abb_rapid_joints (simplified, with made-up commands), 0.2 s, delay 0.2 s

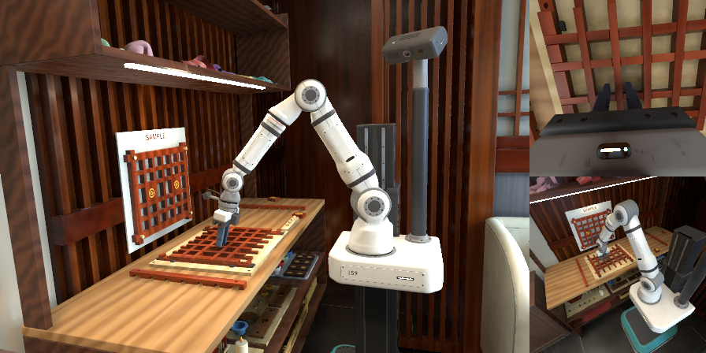R joints 71 23 118 -9 25 23, 208 -484 35, 2 -25 -97, -100 -5 0, 26. Torso joints 401. Base. Camera 1335 142 455, -92 -37 -15, -37 93 -5
MoveAbsJ [71.3,22.6,118.1,-8.9,25.3,23.2], v10, fine, tool0;
g_MoveTo 26.2;
Set_torso [401.0];
Set_base [0.0,0.0,0.0];

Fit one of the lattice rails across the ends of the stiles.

MoveAbsJ [63.4,22.8,109.5,-6.4,38.5,28.9], v300, fine, tool0;
g_MoveTo 31.7;
Set_base [-0.2,0.0,0.0];
